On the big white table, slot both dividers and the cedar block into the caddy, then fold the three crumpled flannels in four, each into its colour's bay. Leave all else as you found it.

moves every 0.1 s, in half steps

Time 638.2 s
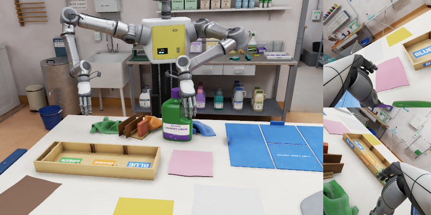C524 R400646592500600500517500401104t509490633i525612635m507613635r489613631e367531668 L531637552500600500483500599104t509510633i525388635m507387635r489387631e605561617

R500494504 L502498504
hold
Rr500489501
Rr499455493
Ri501500500r499436468
Rr500445443
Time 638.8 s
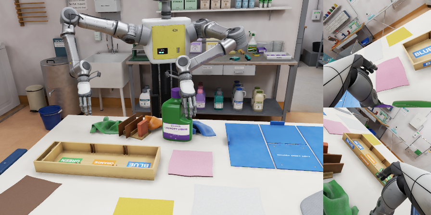C524 R400646592500600500517500401104t509490633i525612635m507613635r488569624e367531668 L531636552500600500483500599104t509510633i525388635m507387635r489387631e605561617

Rr501474448
Rr501495471
hold
Rt500502501i500499500
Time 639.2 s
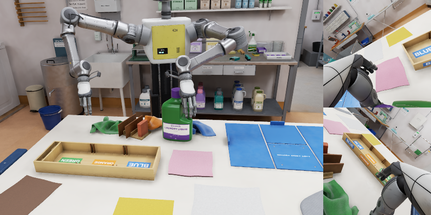C524 R400646592500600500517500401104t509490633i526612635m507613635r489543572e367531668 L531636552500600500483500599104t509510633i525388635m507387635r489387631e605561617

Rt501506501i500496501m500496500 L503494496
Rt501509501i500493501m500493500 L507488487
Rt502510500i500490500m500490500 L513478478
Rt501507500i500489500m500489500 L522464469
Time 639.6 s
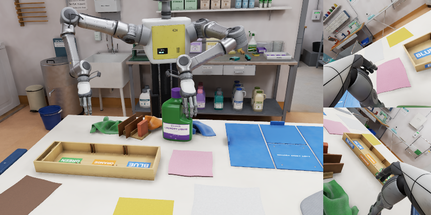C524 R400646592500600500517500401091t510498635i526604636m506606635r489543572e367531668 L532635550500600501483500599104t509510633i525388635m507387635r489387631e605560617

Ri500491499m500489500 L535446467500502500500
Rt500502499i500491500m500489500 L545430475e526454511
Rt501506500i500490500m500489500 L556416483498504501500e536444518
Rt501509500i500489500m500489500 L563410491498506501500e541442524
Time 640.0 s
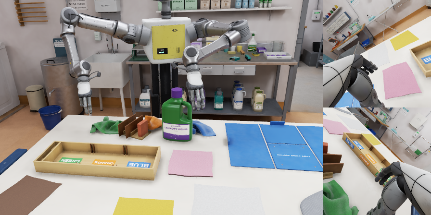C524 R400646592500600500517500401072t511504634i526592636m506592635r489543572e367531668 L540621543500600500485500599104t509510633i525388635m507387635r489387631e610551619

Rt502510500i500496500m500495500 L565412500500506500500
Rt502509500i500496500m500495500 L569420512500506500500
Rt500499500m500499500r500500499 L573438528500506500500
R501494506t500509499i499491499m500492499r500500498 L578460548500506500500
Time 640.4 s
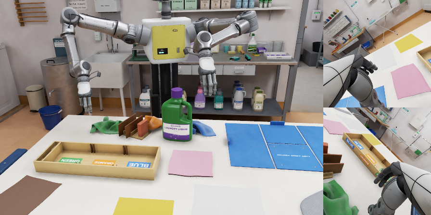C524 R400646592500600500517500401055t513514634i526585636m506585635r489543572e367531668 L554606545500600500490500599104t509510633i525388635m507387635r489387631e622541627

Rt500501500i500499500m500499500r500500499 L582474564500506500500e576476560
Rt501505500 L585484574502508499500
L585490578502508499500
Ri500501500 L584492581502508499500
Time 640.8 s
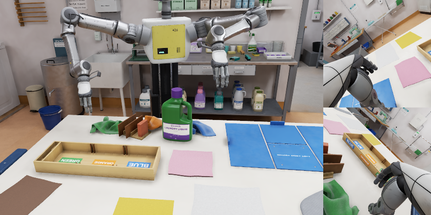C524 R400646592500600500517500401050t513517634i526584636m506583635r489543571e367531668 L571602559500600499495501600104t509510633i525388635m507387635r489387631e639537641

L584492581501508502500
L586492580503508501500e564486595
L585492578502508499500e557482599
L585492578502508499500e550484602
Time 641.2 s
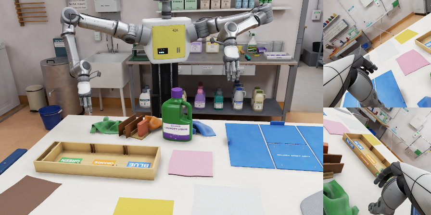C524 R400646592500600500517500401050t513518634i525584635m506584635r489543571e367531668 L588600574500600499501501600104t509510633i525388635m507387635r489387631e653534662

L585492578503508501500
L586492580503508501500
L582492577500508500500
L577492573500506500500
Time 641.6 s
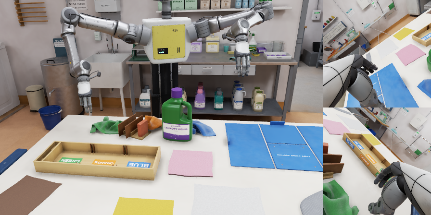C524 R400646592500600500517500401050t513518634i525584635m506584635r489543571e367531668 L605598590500600499507501600104t509510633i525388635m507387635r489387631e662532686

L564494559502506499500
L546494542
L525496523
L510498511
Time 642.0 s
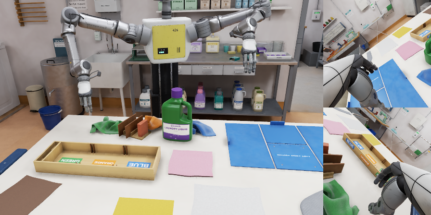C524 R400646592500600500517500401050t513518634i525584635m506584635r489543571e367531668 L615597599500600500509500600104t509510633i525388635m507387635r489387631e663531700

hold
hold
hold
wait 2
L502498504
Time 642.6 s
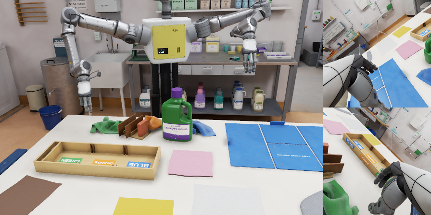C524 R400646592500600500517500401050t513518634i525584635m506584635r489543571e367531668 L615597600500600500509500600104t509510633i525388635m507387635r489387631e663531701

L502498504
hold
L500498504
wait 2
B499497501
B495491505
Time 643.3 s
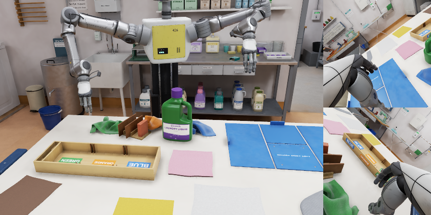C524 R400646592500600500517500401050t513518634i525584635m506584635r489543571e367531668 L615597600500600500509500600104t509510633i525388635m507387635r489387631e663531701

B491481510
B486471516
B482461520
B478454525
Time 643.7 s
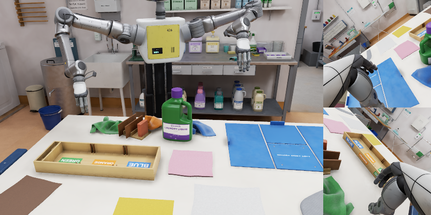C524 R394646591500600500521500402050t513518634i525584635m506584635r489543571e357531665 L609597608500600500505500600104t509510633i525388635m507387635r489387631e652531711

B475447528
B472442531
B471438532
B470436534
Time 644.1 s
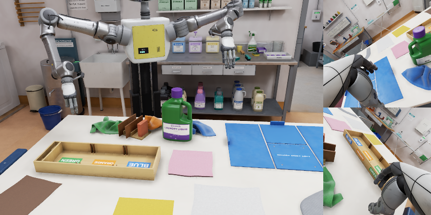C524 R380646588500600500529500404050t513518634i525584635m506584635r489543571e338531659 L593597623500600500497500600104t509510633i525388635m507387635r489387631e627531730

B470435534
L498498501 B471436534
B472439532
B474444530
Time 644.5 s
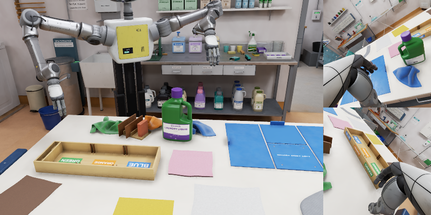C524 R363646582500600500539500408050t513518634i525584635m506584635r489543571e317531649 L571597640500600500486500599104t509510633i525388635m507387635r489387631e598531748

B476450527
B480457523
B483465519
B488474514
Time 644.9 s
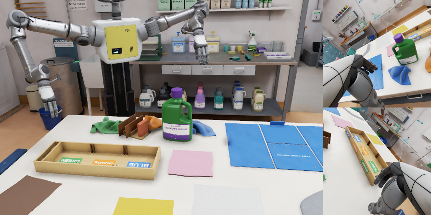C524 R354646578500600500545500411050t513518634i525584635m506584635r489543571e302531641 L558597649501600500480500598104t509510633i525388635m507387635r489387631e576531759

B492484509
hold
hold
hold
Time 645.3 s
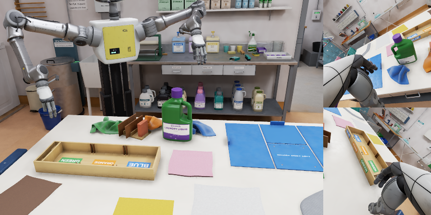C524 R353646577500600500546500411050t513518634i525584635m506584635r489543571e299531639 L556597651500600500479500598104t509510633i525388635m507387635r489387631e571531761

hold
hold
hold
hold
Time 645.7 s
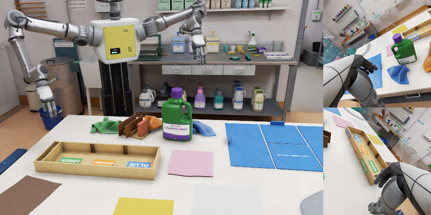C524 R353646578500600500546500411050t513518634i525584635m506584635r489543571e299531640 L556597651500600500479500598104t509510633i525388635m507387635r489387631e571531762

hold
hold
hold
hold
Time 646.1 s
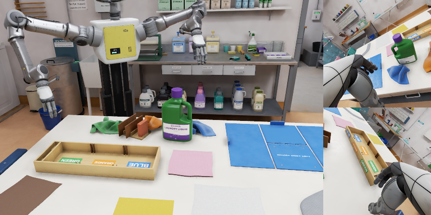C524 R353646577500600500546500411050t513518634i525584635m506584635r489543571e299531640 L556597651500600500479500598104t509510633i525388635m507387635r489387631e571531761

hold
R500494500498500498500
R501490496495502497500
R505484491493504497500
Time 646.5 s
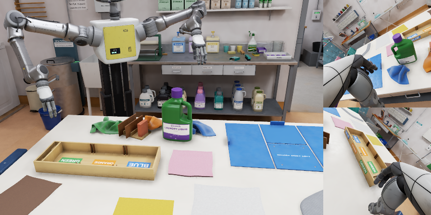C524 R353645577501600499546498411050t513518634i525584635m506584635r489543571e298532640 L556597651500600500479500598104t509510633i525388635m507387635r489387631e571531761

R508478485491506495500
R511474480487506494500
R513472478487506492500e482520515
R516468475484508490500e479526518
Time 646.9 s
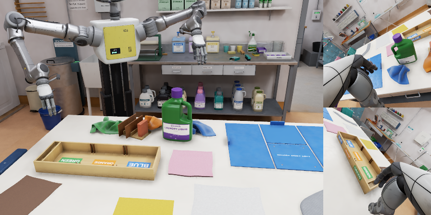C524 R356641572505599491542490410050t513518634i525584635m506584635r489543571e296534642 L556597651500600500479500598104t509510633i525388635m507387635r489387631e571531761

R520464472482510489500e480530513
R526460471482510487500e482534511
R534460470482510487500e483540507
R538462471484510486500e486548502
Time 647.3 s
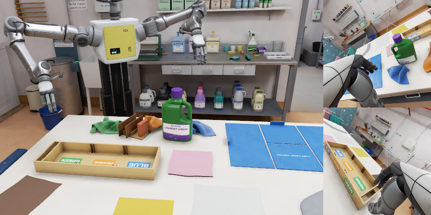C524 R362633564513596477533474409050t513518634i525584635m506584635r489543571e293540644 L556597651500600500479500598104t509510633i525388635m507387635r489387631e571531761

R546460470483510485500e488556498
R554460473483508483500e492560491
R563460476483508485500e499562482
R571460478485506484500e506566475
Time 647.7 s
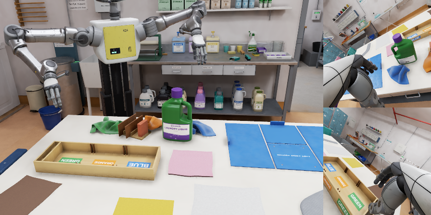C524 R373626558521592467525462411050t513518634i525584635m506584635r489543571e291551643 L556597651500600500479500598104t509510633i525388635m507387635r489387631e571531761

R580460479488504486500e513564466
R586468482492502487500e523572458
R590492481
R598526480501500504500
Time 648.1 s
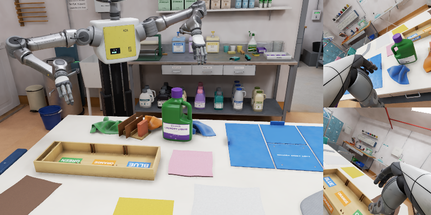C524 R393621552527588461519456413050t513518634i525584635m506584635r489543571e295566634 L556597651500600500479500598104t509510633i525388635m507387635r489387631e571531761

R609556486506494513500e575626427
R626566500511486518500e591618426
R638564516514478524500e607602426
R649554532513472528500e622582425
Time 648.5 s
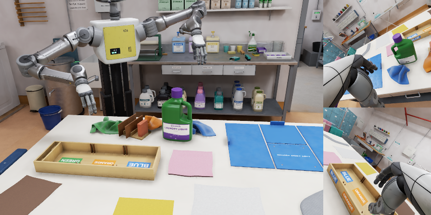C524 R419635553518594472535467412050t513518634i525584635m506584635r489543571e314589619 L556597650500600500479500598104t509510633i525388635m507387635r489387631e571531762

R652542548511468529500e627566433
R649530559509464529500e630550440
R641522566507460529500e627536449
R627514570505458530500e622522456
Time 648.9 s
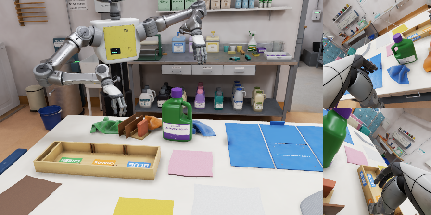C524 R449642565503598480563483424050t513518634i525584635m506584635r489543571e340600606 L556597651500600500479500598104t509510633i525388635m507387635r489387631e571531762

R611506571502460526500e614512465
R596500567500464524500e603504473
R579498560499468520500e590500479
R561498553499472518500e575498486
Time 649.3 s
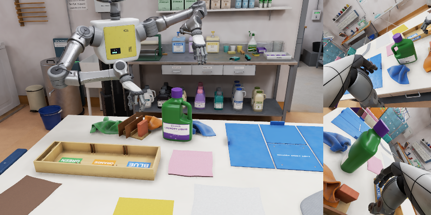C524 R467643577492598480580494440050t513518634i525584635m506584635r489543571e361602600 L556597651500600500479500598104t509510633i525388635m507387635r489387631e571531762

R543496542498478514500
R529496530499486508500
R515496516501492504500
hold
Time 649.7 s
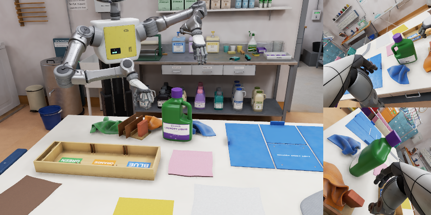C524 R474642583487597478587500450050t513518634i525584635m506584635r489543571e370601599 L557597651500600500479500598104t509510633i525388635m507387635r489387631e571531762

hold
hold
hold
R496498501
R494498501
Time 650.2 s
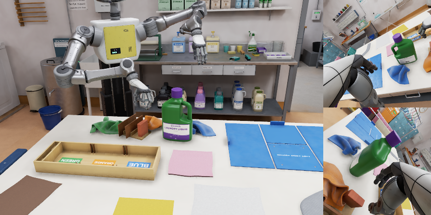C524 R474642583487597478587500450050t513518634i525584635m506584635r489543571e370601599 L556597651500600500479500598104t509510633i525388635m507387635r489387631e571531762

hold
hold
hold
R496510503
R496526503
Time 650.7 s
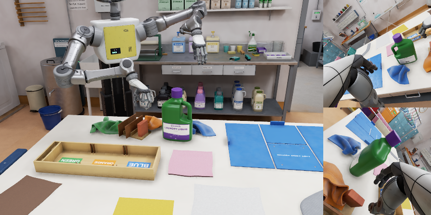C524 R474642583487597478587500450050t513518634i525584635m506584635r489543571e370601599 L556597651500600500479500598104t509510633i525388635m507387635r489387631e571531762

R496544503
R496554501
R496550501498500498500
R496538501
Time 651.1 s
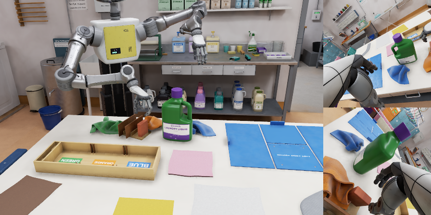C524 R473653583487597478587500450050t513518634i525584635m506584635r489543571e369607602 L556597651500600500479500598104t509510633i525388635m507387635r489387631e571531762

R498520502
hold
hold
hold
R496510501
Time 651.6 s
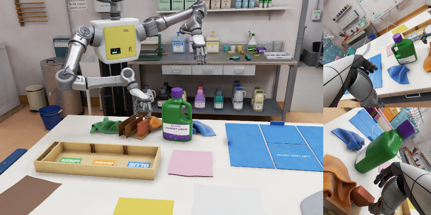C524 R474656584487597477587500450050t513518634i525584635m506584635r489543571e369608603 L556597651500600500479500598104t509510633i525388635m507387635r489387631e571531762

R496524499
R498542498
R498552498
R498548500
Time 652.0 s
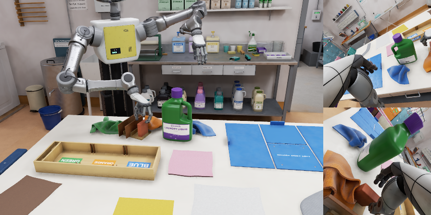C524 R474664583487597477587500450050t513518634i525584635m506584635r489543571e369612605 L556597651500600500479500598104t509510633i525388635m507387635r489387631e571531762

R498536500500502500500
R498518500
hold
hold
Rt500502500i500498500m500498500
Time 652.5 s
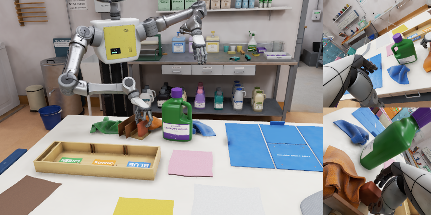C524 R474669583487597477586500449050t513518634i525584635m506584635r489543571e370615607 L556597651500600500479500598104t509510633i525388635m507387635r489387631e571531762

Rt501505500i500495500m500495500
Ri500495500
Rt501505500i500495500m500495500
Rt501504500i500495500m500495500
